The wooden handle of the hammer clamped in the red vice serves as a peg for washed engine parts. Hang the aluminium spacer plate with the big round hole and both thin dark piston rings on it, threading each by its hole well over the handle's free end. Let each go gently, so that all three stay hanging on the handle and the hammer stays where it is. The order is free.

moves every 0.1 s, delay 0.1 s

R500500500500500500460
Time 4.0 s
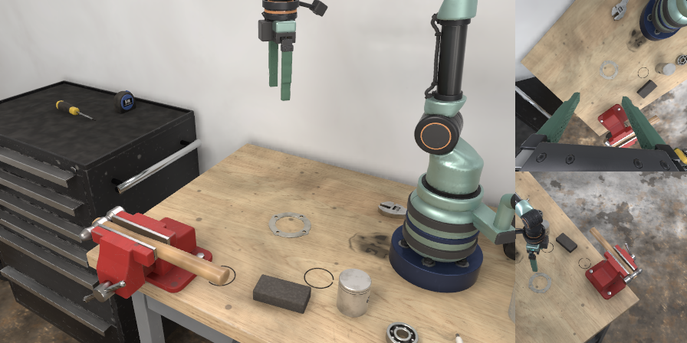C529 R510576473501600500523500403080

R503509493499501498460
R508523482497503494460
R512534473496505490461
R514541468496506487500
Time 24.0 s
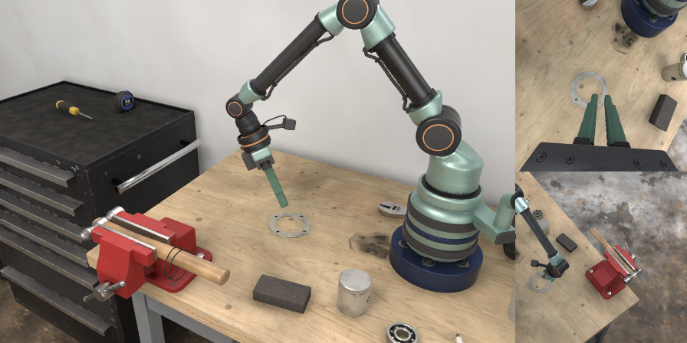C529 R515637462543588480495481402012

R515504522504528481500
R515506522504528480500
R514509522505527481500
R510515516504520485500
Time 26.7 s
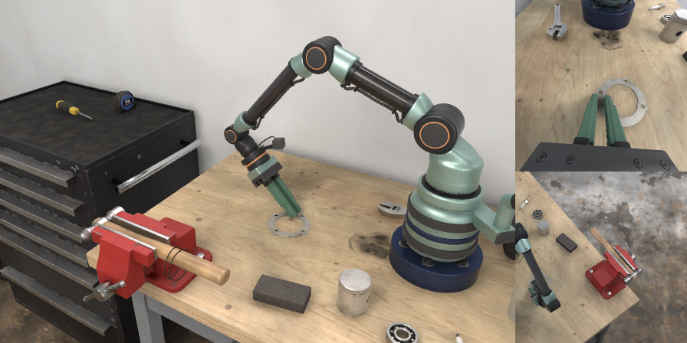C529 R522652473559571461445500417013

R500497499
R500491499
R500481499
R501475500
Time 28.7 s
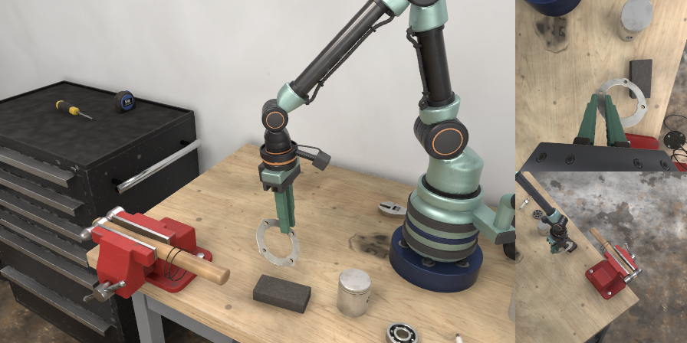C529 R513632429508600500449504414012

R487499441492500526500
R486500437488501525500
R485500439486502523500
R482499455487504517500
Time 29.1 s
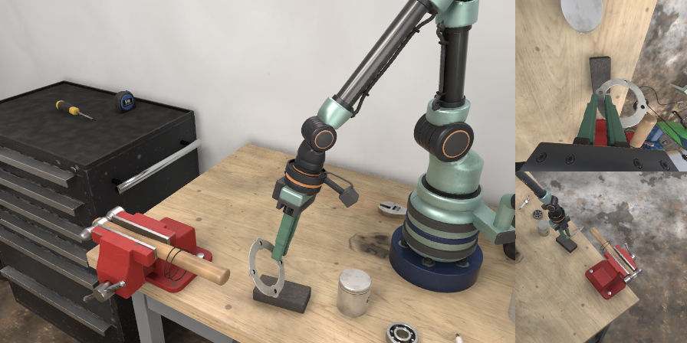C529 R505632404467594490453475416012

R480499474490505511500
R485500487494504506500
hold
hold
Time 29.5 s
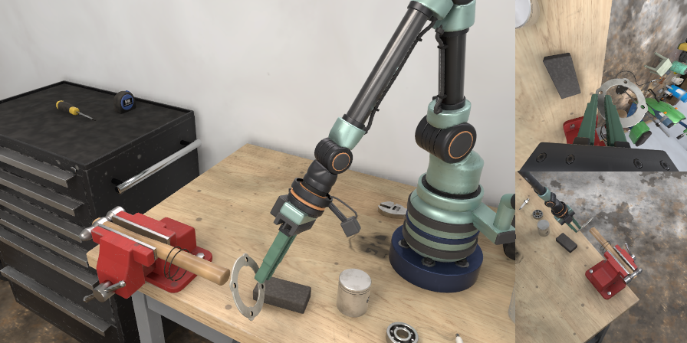C529 R499632395454587482453459422012

hold
hold
R492500504500501502500
R484500508499502505500
R480501510499503506500
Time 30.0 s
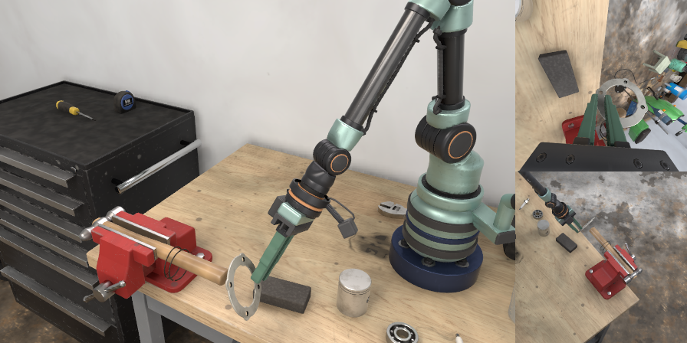C529 R497632395452586482453457423012

R480501512499503507500
R479501513500503507500
R477501513500503507500
R474502514500503507500
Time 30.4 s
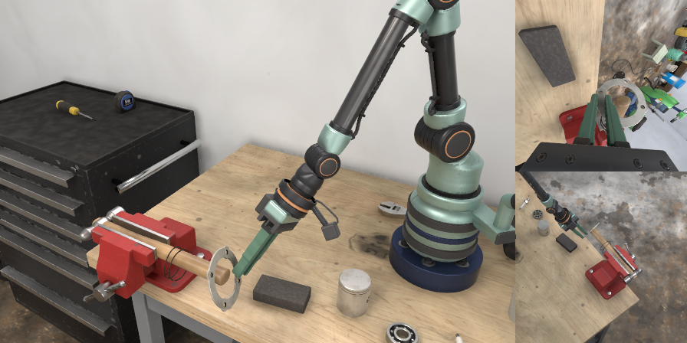C529 R487632401442580484455452425012

R472503515499504508500
R475505515499504508500
R479506512499503507500
R484508509500502505500
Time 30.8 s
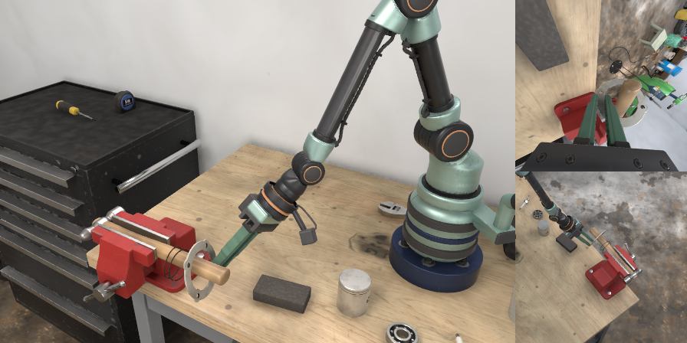C529 R477634406433573486456446428012

R489509506500502503500
hold
hold
R500500500500500500500
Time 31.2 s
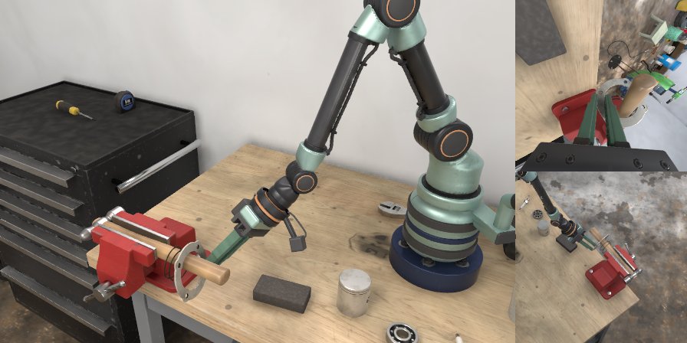C529 R474637408431571487457445429012

hold
R500500500500500500510
hold
hold
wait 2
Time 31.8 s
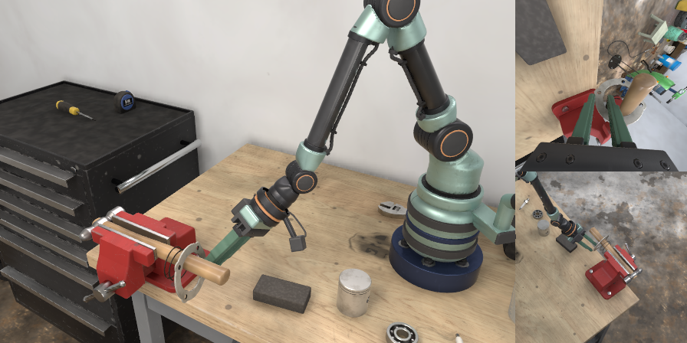C529 R474637408431571487457445429022

hold
R501499500500500499500
R508493501501500495500
R516485503502500490500
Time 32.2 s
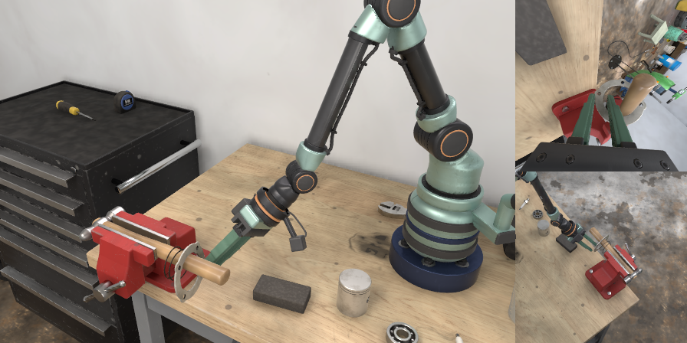C529 R474636408431572487456445429022

R520475504503500486500
R520469505503500485500
R517471505503500487500
R513477504502500490500
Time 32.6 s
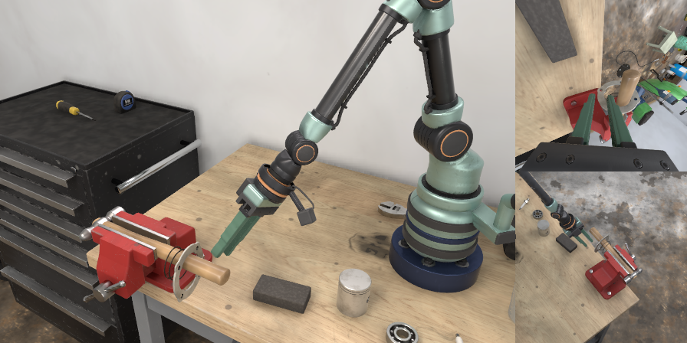C529 R482627409445583490448456427022

R507488503501500494500
R502496501
R500500500500500500500
R500500500
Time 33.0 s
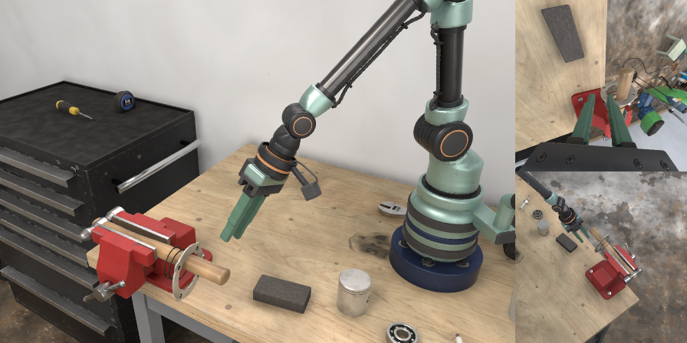C529 R485621410453588491444462426022

R500497500500500499540
R500483500501500495540
R501469501502500492540
R502465501502500491521
R502471501502500492500
